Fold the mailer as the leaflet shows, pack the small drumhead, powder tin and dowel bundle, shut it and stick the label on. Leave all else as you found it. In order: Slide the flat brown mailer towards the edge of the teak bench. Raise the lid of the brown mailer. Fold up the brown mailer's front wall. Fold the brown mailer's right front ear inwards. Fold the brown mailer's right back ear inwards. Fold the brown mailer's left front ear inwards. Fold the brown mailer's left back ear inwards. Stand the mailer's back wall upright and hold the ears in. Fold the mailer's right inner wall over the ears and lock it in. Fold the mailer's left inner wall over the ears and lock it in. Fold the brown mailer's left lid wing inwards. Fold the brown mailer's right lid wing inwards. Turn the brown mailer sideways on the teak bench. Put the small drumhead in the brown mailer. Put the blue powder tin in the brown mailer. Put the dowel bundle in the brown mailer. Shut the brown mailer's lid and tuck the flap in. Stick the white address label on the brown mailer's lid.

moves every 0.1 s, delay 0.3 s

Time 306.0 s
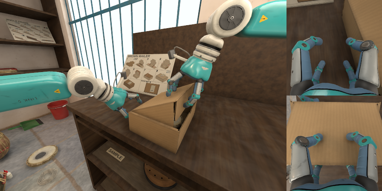C520 R533529331470593521594525521073t500458623i544500623m500544623r457500623e614485291 L487547349553562557582445484072t500543623i543500623m500457623r457500623e402514274 E495521

R505510498498500496500t500501501m500495500
R504508498496500494500
R503506499494500492500r502500500
R502505499493500489500
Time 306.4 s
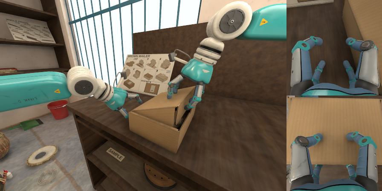C520 R534532331472594520595524521072t500458623i544500623m500543624r457500623e615486291 L487547349553562557582445484072t500543623i543500623m500457623r457500623e402514274 E495521

R501505500493500488500t500501499i494500500
R500506500492500488500m500495499
R498507501493500489500t500502499
R496508503494500491500
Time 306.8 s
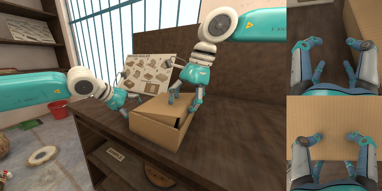C520 R536535330486598510597512519074t500456624i543500623m500543624r457500623e609485294 L487547349553562557582445484072t500543623i543500623m500457623r457500623e402514274 E495521

R494509504495500493500t500499500
R494509503496500495500t500499500m500497499r501500500
R496509501m500498499r501500500
Ri499500500m500502500r501500501
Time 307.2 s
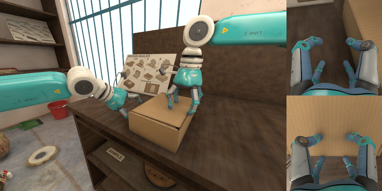C520 R535538330498600502598501518070t500458623i541500623m500542623r458500623e602484297 L487547349553562557582445484072t500543623i543500623m500457623r457500623e402514274 E495521

Ri500500501
Rm500503501
R497504499501501500500i501500501m500504501 L497497498t500496500i496500500m500504500r504500500
R495490497502505502500i502500501r501500502 L483486486500498499500t500488500i488500500m500512500r512500500
R493475493504510505500m500504501 L467474474500496499500r512500500
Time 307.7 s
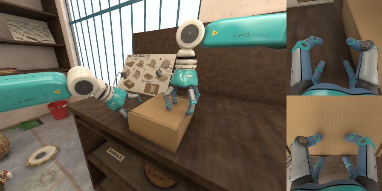C520 R535539331502600499598499519069t500457623i540500623m500540622r457500622e598484299 L487547350553562557582445484072t500543623i543500623m500457623r457500623e402514274 E495521

R492472490509519510500i502500500m500501500 L462465465500497500500t500488500i488500500m500512500r512500500
R491483487511526513500r500500499 L465464465500500501500t500496499i494500499m500506499r507500498
R490491486512529514500r499500499 L469468485497506504500t500485495i478500492m500522492r522500492
R488492486512530514500 L471472509493512508500t500498500i497500500m500503500r503500500
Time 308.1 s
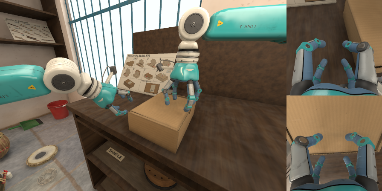C520 R533532329497600504600503508073t500457623i541500624m500544624r458500624e599483299 L478540342552562559582444487052t500532623i533500623m500467623r467500623e394513270 E495521

R488493485512530515500 L474474532491517510500t500488496i483500494m500517494r517500494
R489494485512530515500 L479478541491519510500t500505503i507500504m500493504r492500504
R488493485512530515500 L489485527494513506500r492500503
R487493485511530515500 L497494508t500507503
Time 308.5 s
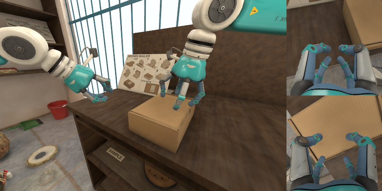C520 R528529324483595526592525468073t500457623i543500624m500543623r457500623e606484296 L465528339553569549584450480029t500523621i520500620m500480620r480500620e381500266 E495521

R487493484511530514500 L500498499i505500501m500495501
R487493484512530514500 L501498499500500500500
R487494485512530514500e467506511
R487494485511530514500e462493514
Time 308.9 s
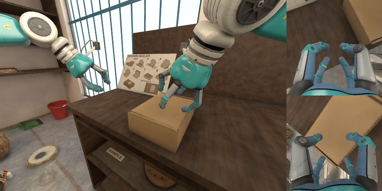C520 R522526318481583553558553438073t500457623i543500624m500543623r457500623e602493296 L460523348554576536584454471038t500526623i525500623m500475623r474500623e386490274 E495521

R488494486511528513500e459488514
R488495487510525512500e456481513
R492496491507519509500e464472511 L500499499
R497497495503510505500e482479506
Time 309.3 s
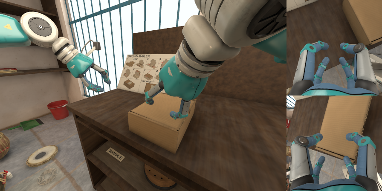C520 R517524312493569572517572433073t500457623i543500624m500543623r457500623e586493301 L460523348554576536584454471040t500527623i526500623m500474623r474500623e386490274 E495521

hold
R501499499500500500500
hold
hold
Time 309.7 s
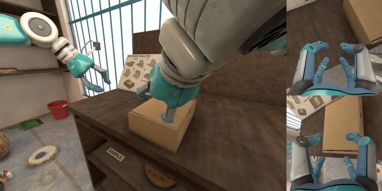C520 R515523310501564577499577436073t500457623i543500624m500543623r457500623e577485303 L460523348554577536584454472040t500527623i526500623m500474623r474500623e386490274 E495521

Rt500498501i503500500m500501501r497500501
Rt500491502i517500501m500508502r488500501
Rt500483503i533500497m500519502r466500497
Rt500476500i541500490m500525500r457500490
Ri532500489m500521498r466500488
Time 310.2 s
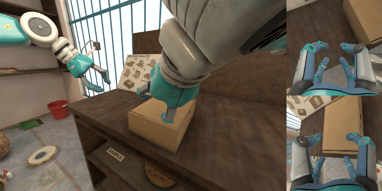C520 R515523310501564577499577436075t500456624i544500624m500544624r455500624e577485303 L460523348554576536584454472040t500527623i526500623m500474623r474500623e386490274 E495521

Rt500488497i519500490r482500490
Ri511500492r491500493
Rt500497499i508500494r493500494
hold
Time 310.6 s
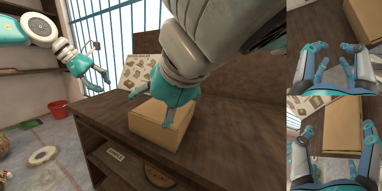C520 R515523310501564577499577436122t500433625i584500617m500568625r415500617e577485303 L460523348554576536584454472040t500527623i526500623m500474623r474500623e386490274 E495521

B500500498
B499500492
B499500483
B498500473
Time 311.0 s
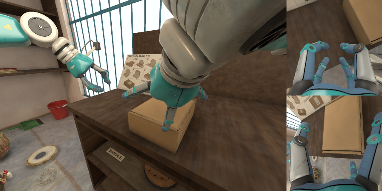C520 R515523310501564577499577436126t500427623i596500609m500573624r405500609e577485303 L460523348554576536584454472040t500527623i526500623m500474623r474500623e386490274 E495521

L501498499 B498499464
B497498456
R501499500 L501499501 B496496450
B496495443
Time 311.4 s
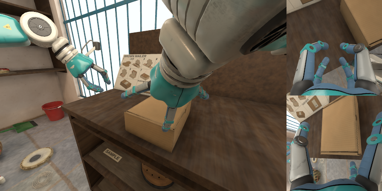C520 R515523310501564577499577436126t500427623i596500608m500573624r404500609e577485303 L460523348554576536584454471040t500527623i526500623m500474623r474500623e386490274 E495521

L501499500 B496493435
B495491429
R501499500 B495489423
R501499500 B494487420
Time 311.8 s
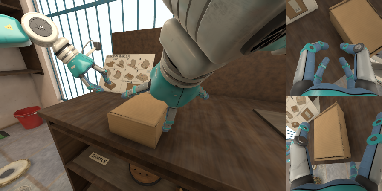C520 R515522310501564577499577436126t500427623i596500608m500573624r404500609e577485304 L461523348554576536584454471040t500527623i526500623m500474623r474500623e386490275 E495521

L502499500500501500500 B492484420
B491481418
B491479413
B492476411
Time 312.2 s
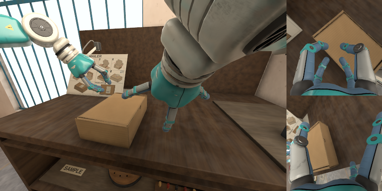C520 R515523310501564577499577436126t500427623i596500608m500573624r404500609e580485301 L461523348554577536584454471040t500527623i526500623m500474623r474500623e387490277 E495521

B492473413
B491470421
B491466426
B492464418
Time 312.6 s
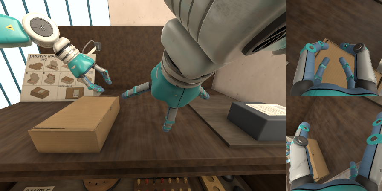C520 R515523310501564577499577436126t500427623i596500608m500573624r404500609e577485304 L461523348554576535584454471040t500527623i526500623m500474623r474500623e386490275 E495521

R502499500 B494462418
B496460424
B499457431
B501455441
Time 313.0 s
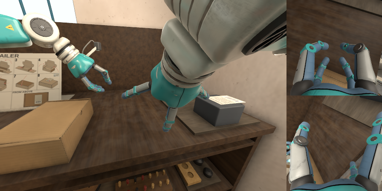C520 R515523310501564577499577436126t500427623i596500608m500573624r404500609e579485302 L461523348554576535584454471040t500527623i526500623m500474623r474500623e388490278 E495521

B503453455
R499499500 B504452473
L498499499 B504450489
L498499499500499500500 B504449500
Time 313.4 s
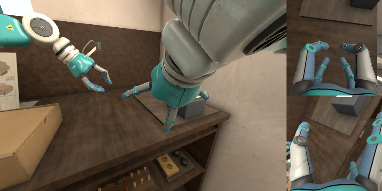C520 R515523310501564577499577436126t500427623i596500608m500573624r404500609e579485302 L461523348554577535584454471040t500527623i526500623m500474623r474500623e387490277 E495521

L499497497 B500449498
B489449494
B472451473
B461454459
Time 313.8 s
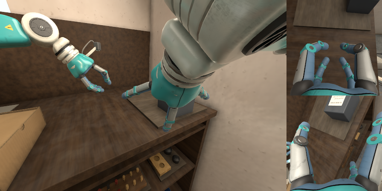C520 R515523310501564577499577436126t500427623i596500608m500573624r404500609e578485303 L461524348554577535584454471040t500527623i526500623m500474623r474500623e386490274 E495521

L502496497 B459454459
L500499500 B464454459
B477454462
hold
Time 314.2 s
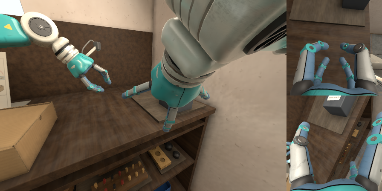C520 R515523310501564577499577436126t500427623i596500608m500573624r404500609e577485303 L461523348554576536584454471040t500527623i526500623m500474623r474500623e386490274 E495521

hold
hold
L498499499
R497497496 L496497496
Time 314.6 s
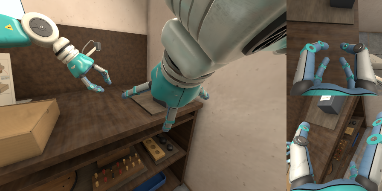C520 R515522310501563577499577437126t500427623i596500608m500573624r404500609e578485304 L461523349554576536584454471040t500527623i526500623m500474623r474500623e386490275 E495521

hold
hold
hold
hold
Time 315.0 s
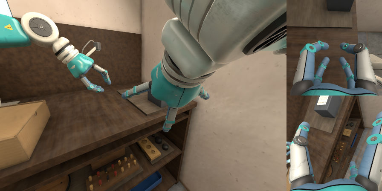C520 R515523310501564577499577436126t500427623i596500608m500573624r404500609e577485303 L461523348554576536584454471040t500527623i526500623m500474623r474500623e386490274 E495521

hold
R511498521497492499500t500507500m500493499e533480498 B500500501
R521497544495485497500t500513500m500488499
R528496555494482497500t500512500m500490499 L502498498
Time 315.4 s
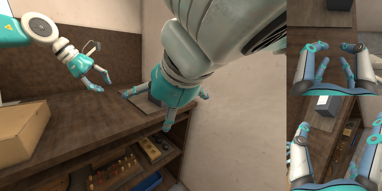C520 R515523310501564577499577436126t500427623i596500608m500573624r404500609e577485303 L461523348554576536584454471040t500527623i526500623m500474623r474500623e386490274 E495521

R523496555493481497500t500509500m500490500 L495499499500499500500
R521495555493481497500t500506500m500488500 L494499499500499500500
R525495553493481497500t500505500m500488500e534481482 L499498498
R529496553493482497500t500505500m500489500e523482486 L504498499
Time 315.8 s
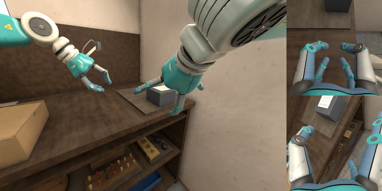C520 R522522325490569572513573433109t500439623i596500608m500562623r404500609e597476300 L461523348554577536584454471040t500527623i526500623m500474623r474500623e385490274 E495521

R528496553494482497500t500506500m500488500 L503499500500501500500
R526497553494482498500t500507500m500488500 L502500501
R525496552494483498500t500508500m500488500
R523495548495484497500t500508500m500488500
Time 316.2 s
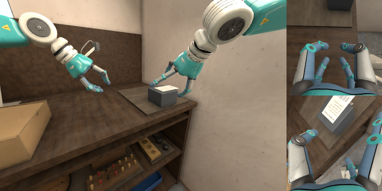C520 R534522351474578557537563432087t500447623i596500608m500547623r404500609e613468292 L460524348553576536584454472040t500527623i526500623m500474623r474500623e386490274 E495521

R521496545495484497500t500508500m500488500
R516498535496488498500t500511500m500494500
R508498517498494499500t500512500m500495500
R503498503500498499500t500512500
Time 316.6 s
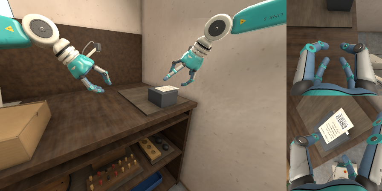C520 R544521373464583542555555438063t500457624i596500608m500533623r404500609e607469296 L461524348554577536584454471040t500527623i526500623m500474623r474500623e386491274 E495521

Rt500507498i499500501m500487496r501500501
Rt500503500i499500500m500499500r499500500
Rt500502500i500500499
R501499499i501500499
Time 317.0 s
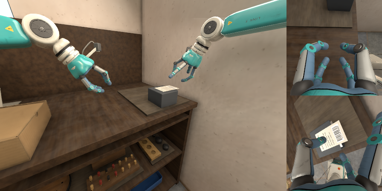C520 R547521379462585536561553441045t500469624i596500608m500527623r404500609e603471298 L461524348554577536584454471040t500527623i526500623m500474623r474500623e386491274 E495521

R503506501
R507515503
R508521504500501500500
R508520503
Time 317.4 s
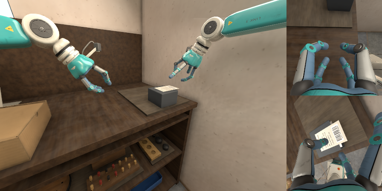C520 R547521380462585537561553441039t500473623i596500608m500526623r404500609e603471298 L461524348554577536584454471040t500527623i526500623m500474623r474500623e386491274 E495521

R505518503
R501516504
R498514505
R496511504
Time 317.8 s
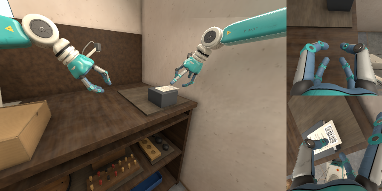C520 R550529381462585537561553441039t500474623i597500608m500526623r405500610e603475298 L461524348554577536584454471040t500527623i526500623m500474623r474500623e386491274 E495521

R496509504
R495509504
R497506502
hold
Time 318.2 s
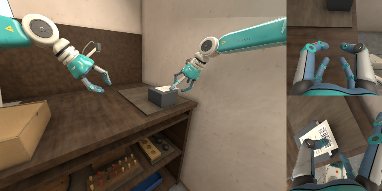C520 R550536384462585537561553441039t500474623i597500608m500526623r405500610e599480299 L461524348554577536584454471040t500527623i526500623m500474623r474500623e386491274 E495521

hold
hold
hold
Rt500505500m500495500
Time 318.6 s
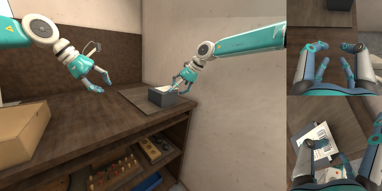C520 R549539385462585537561553441039t500474623i597500608m500526623r405500610e597482300 L461524348554577536584454471040t500527623i526500623m500474623r474500623e386491274 E495521

Rr499500499
Rt500505500m500494500
Rt500505500m500494500
Rt500505500m500494500
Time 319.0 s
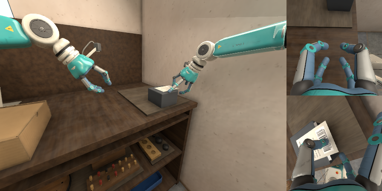C520 R549539385462585537561553441034t500476623i597500608m500524623r405500610e597482300 L461524348554577536584454471040t500527623i526500623m500474623r474500623e386491274 E495521

Rt500503500m500494500
Rt500499500m500494500
Rm500494500
Rm500494500
